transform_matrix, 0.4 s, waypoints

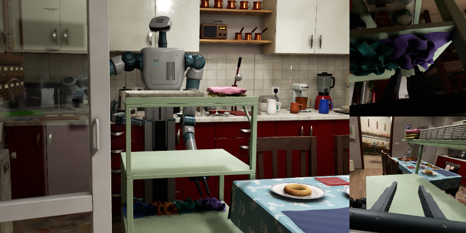R 534 -206 992, 49 86 -17, 87 -49 0, 60. L 521 185 540, 82 6 -57, -7 100 0, 36. Base. Camera 2793 -467 1301, -97 20 -12, 20 98 1
right matrix: 0.087 0.869 0.487 0.534 0.148 -0.494 0.857 -0.206 0.985 -0.002 -0.171 0.992; gripper: 0.060
left matrix: -0.572 -0.075 0.817 0.521 -0.046 0.997 0.059 0.185 -0.819 -0.004 -0.574 0.540; gripper: 0.036
base: 0.000 0.000 0.000

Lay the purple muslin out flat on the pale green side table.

right matrix: 0.086 0.869 0.487 0.534 0.147 -0.494 0.857 -0.206 0.985 -0.002 -0.171 0.992
left matrix: -0.586 -0.094 0.805 0.561 -0.059 0.996 0.073 0.189 -0.808 -0.005 -0.589 0.499
